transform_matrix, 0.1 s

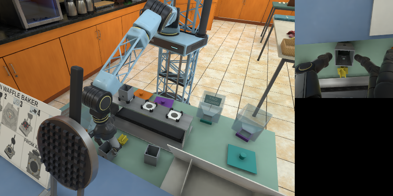R 889 334 72, 0 -1 -100, 15 -99 0, 68, tips 0 -48 176, 30 123 159, 0 43 178, -30 124 158. Camera 1123 800 732, -58 -54 -61, -69 72 2
matrix: 0.989 0.148 -0.004 0.889 0.148 -0.989 -0.006 0.334 -0.005 0.005 -1.000 0.072; gripper: 0.068; thumb: 0.000 -0.048 0.176; index: 0.030 0.123 0.159; middle: 0.000 0.043 0.178; ring: -0.030 0.124 0.158

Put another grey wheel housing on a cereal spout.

matrix: 0.989 0.150 -0.002 0.888 0.150 -0.989 -0.006 0.334 -0.003 0.005 -1.000 0.068; gripper: 0.060; thumb: 0.000 -0.042 0.175; index: 0.030 0.124 0.157; middle: 0.000 0.036 0.177; ring: -0.030 0.123 0.158
